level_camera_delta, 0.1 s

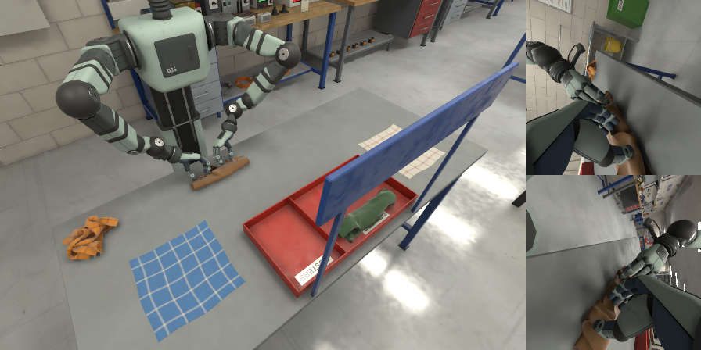R -254 743 728, 34 90 -29, 73 -6 68, 36, tips 13 15 104, 18 64 105, 4 64 105, -11 64 102. L -163 741 806, 23 89 -39, 77 7 63, 37, tips 13 -14 104, 18 -64 105, 3 -64 106, -11 -64 102. Base. Camera 770, -1 72 69, 100 1 0

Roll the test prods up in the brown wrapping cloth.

R493491503505500505499t500500500i500501500m500500500r500500500 L498491508506500504500t500501500i500500500m500500500r500500500
